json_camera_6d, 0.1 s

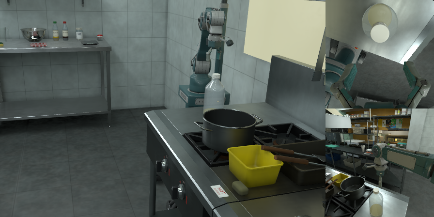R 248 -236 1674, -4 94 35, -72 21 -66, 70. Base. Camera 1487, 3 -94 -34
{"arm": {"position": [0.248, -0.236, 1.674], "rotation": [0.691, 0.274, -0.669, -0.722, 0.215, -0.657], "gripper": 0.070}, "base": [0.000, 0.000, 0.000]}

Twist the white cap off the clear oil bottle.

{"arm": {"position": [0.260, -0.225, 1.663], "rotation": [0.555, 0.300, -0.776, -0.831, 0.163, -0.531], "gripper": 0.070}, "base": [0.000, 0.000, 0.000]}
